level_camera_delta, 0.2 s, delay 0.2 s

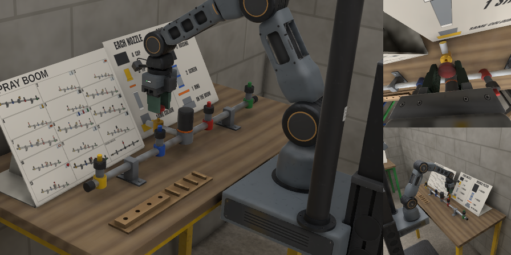R -56 689 1689, 1 100 0, 59 0 81, 34. Base. Camera 798, 2 41 91, 100 -5 0

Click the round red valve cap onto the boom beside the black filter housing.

R499501500500500500466
